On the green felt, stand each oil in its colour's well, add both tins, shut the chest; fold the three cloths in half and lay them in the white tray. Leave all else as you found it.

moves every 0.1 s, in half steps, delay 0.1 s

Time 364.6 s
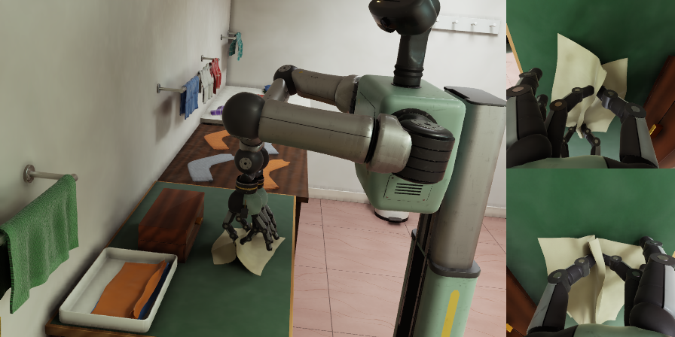C519 R514681619500600500600500491000t500500643i523578645m500518645r477587642e537572679 L507669578500600500400500510000t500516644i523422645m500499645r477422645e504565512

R500476500e498482499 L502498497
R500472500e500482500 L504498495
R498470499
R497470500 L502498497
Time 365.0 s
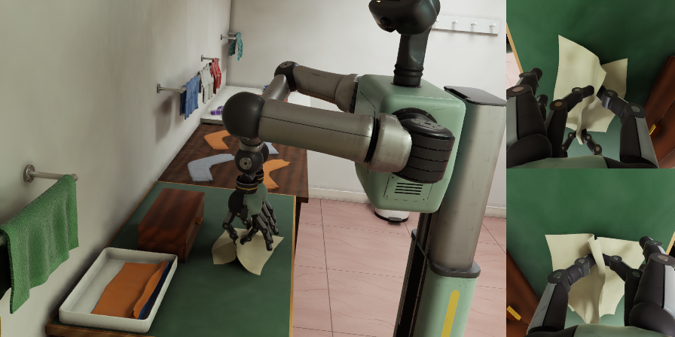C519 R513676619500600500600500491000t500500643i523578645m500518645r477587642e538569679 L507669578500600500400500510000t500516644i523422645m500499645r477422645e504565512

R497470500 L501494496
R497470500 L502490494
R498470499 L504486495
R500468497 L504482495
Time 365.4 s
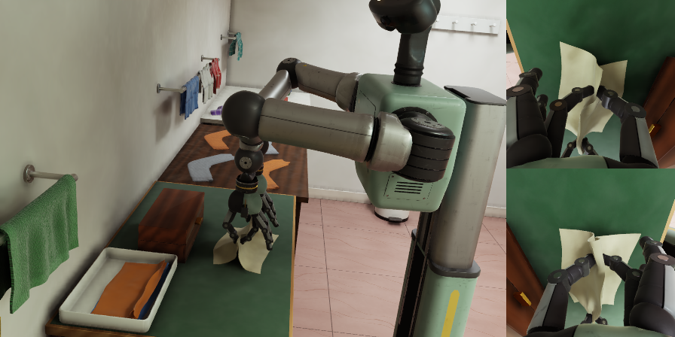C519 R512669620500600499600500491000t500500643i523578645m500518645r477587642e540565680 L508668577500600500400500510000t500516644i523422645m500499645r477422645e504563511

R500468497501500498500 L501476496
R497468498 L501472496
R500470497 L502472497
R501470496 L504472495
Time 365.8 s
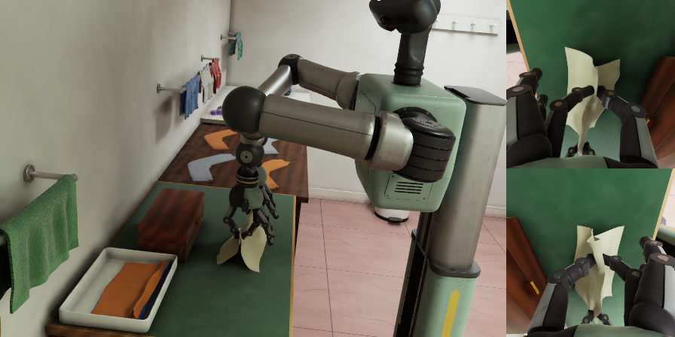C519 R511663620500600500600500490000t500500643i523578645m500518645r477587642e540562680 L508662577500600500400500509000t500516644i523422645m500499645r477422645e504560510

R501470496 L504470495e506468499
R498470496e502480497 L502468497e507456501
R498468496 L502468497e507464498
R499468494e501474496 L501470496e504476498
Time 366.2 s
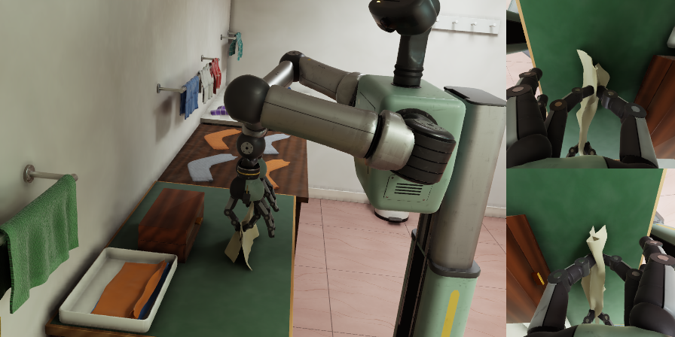C519 R511656619500600500600500490000t500500643i523578645m500518645r477587642e541558680 L508656577500600500400500510000t500516644i523422645m500499645r477422645e505553509

R499470494e501472496 L501472496
R501472496e502472497 L504472495
R501476496 L504474495
R500480497 L502480497
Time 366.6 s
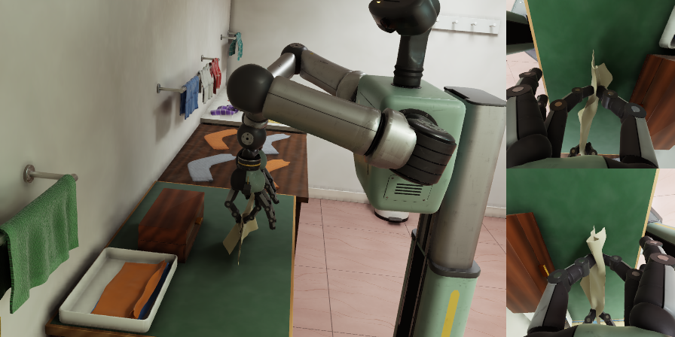C519 R510650619500600500600500490000t500500643i523578645m500518645r477587642e542553679 L508650576500600500400500510000t500516644i523422645m500499645r477422645e506549508

R500486497 L502486497
R500490497 L501492498
L501494498
hold
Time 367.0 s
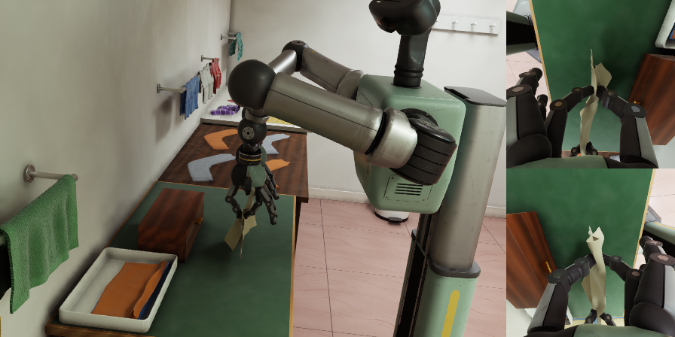C519 R510648618500600500600500490000t500500643i523578645m500518645r477587642e542552679 L508648576500600500400500509000t500516644i523422645m500499645r477422645e506548507

hold
R504498498
hold
hold
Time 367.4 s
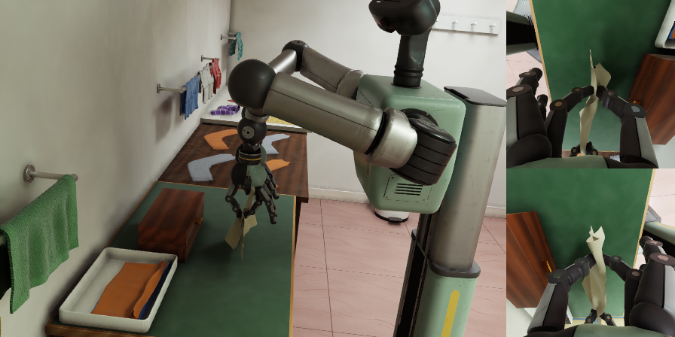C519 R510648618500600500600500490000t500500643i523578645m500518645r477587642e542552679 L508648576500600500400500509000t500516644i523422645m500499645r477422645e506548507

hold
hold
hold
hold
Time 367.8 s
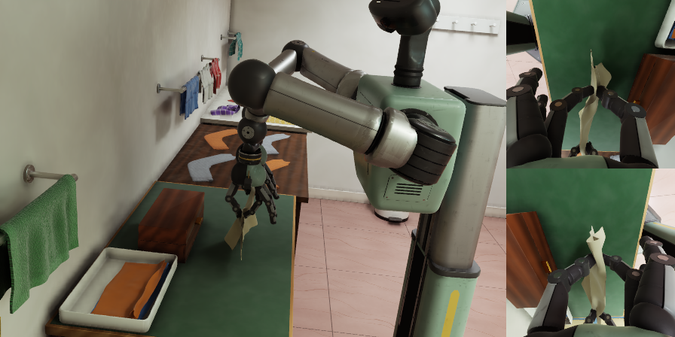C519 R510648618500600500600500490000t500500643i523578645m500518645r477587642e542552679 L508648576500600500400500509000t500516644i523422645m500499645r477422645e506548507

hold
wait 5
R502498494 L502498494
R500498490 L501498488
R499496482 L499498482
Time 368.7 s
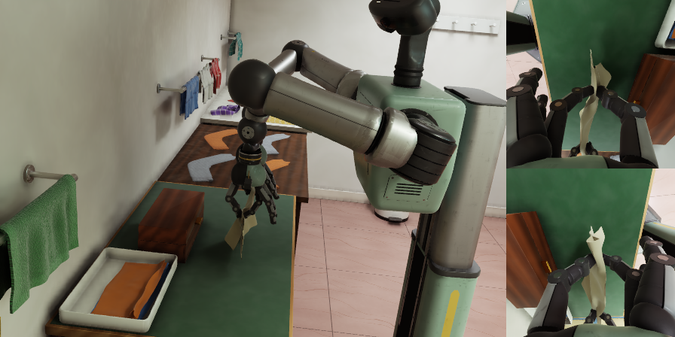C519 R510648618500600500600500490000t500500643i523578645m500518645r477587642e542552679 L508648576500600500400500510000t500516644i523422645m500499645r477422645e506548507

R498496473 L498496473
R497496465 L497496465
R495494458 L496494456
R494492450500500503500 L495494448
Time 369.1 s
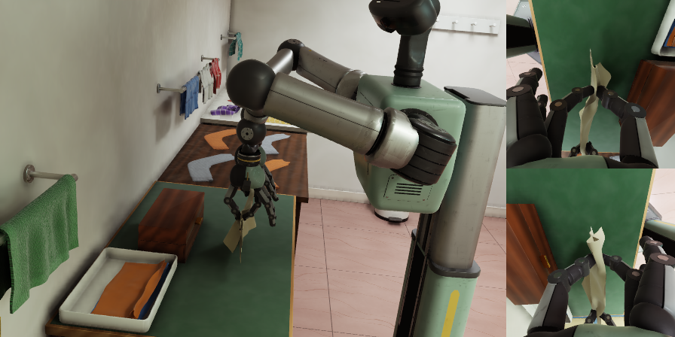C519 R509647612500600500600500490000t500500643i523578645m500518645r477587642e535551674 L507647569500600500400500509000t500516644i523422645m500499645r477422645e505547499

R492492441 L494492440
R493492431e453478443 L491492433
R492492425e455462435 L491492427500500503500
R491490427e459466433 L490492424
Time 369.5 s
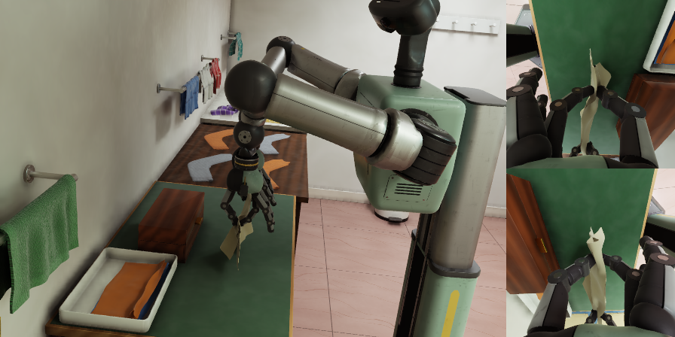C519 R507646601499600500600501490000t500500643i523578645m500518645r477587642e528548665 L505646558500600500400500509000t500516644i523422645m500499645r477422645e505546489

R491490427e460482434 L490492424
R490490424499500502500e462492435 L489492426
R489492426e465496435 L489492426
R491492427e469496433 L492490425499500502500
